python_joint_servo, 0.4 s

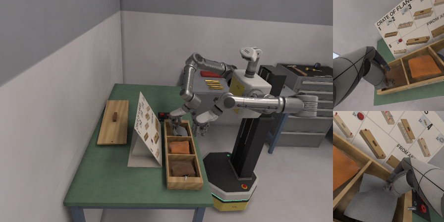R joints 115 9 -102 74 -99 65 -82, 591 199 64, 0 0 -100, 100 -6 0, 0, tips 17 42 134, 18 58 135, 7 48 68, -11 46 60. L joints 19 118 -16 110 -83 52 -148, 506 467 213, 0 1 -100, -99 -17 0, 14, tips 15 -29 134, 16 -72 135, 7 -47 80, -11 -43 71. Torso joints 611. Base. Camera 812 1329 866, -12 -85 -51, -99 10 7
right.servo_j([2.009, 0.150, -1.787, 1.283, -1.719, 1.138, -1.435])
right.gripper.move(0.000)
right.move_thumb(0.017, 0.042, 0.134)
right.move_index(0.018, 0.058, 0.135)
right.move_middle(0.007, 0.048, 0.068)
right.move_ring(-0.011, 0.046, 0.060)
left.servo_j([0.340, 2.053, -0.287, 1.912, -1.441, 0.912, -2.576])
left.gripper.move(0.014)
left.move_thumb(0.015, -0.029, 0.134)
left.move_index(0.016, -0.072, 0.135)
left.move_middle(0.007, -0.047, 0.080)
left.move_ring(-0.011, -0.043, 0.071)
torso.move(0.611)
base.move(0.000, 0.000, 0.000)

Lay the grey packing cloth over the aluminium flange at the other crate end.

right.servo_j([1.992, 0.145, -1.795, 1.260, -1.730, 1.124, -1.447])
right.move_thumb(0.019, 0.066, 0.124)
right.move_index(0.022, 0.035, 0.124)
right.move_ring(-0.011, 0.047, 0.060)
left.servo_j([0.341, 2.054, -0.289, 1.913, -1.440, 0.911, -2.577])
left.move_ring(-0.011, -0.043, 0.072)
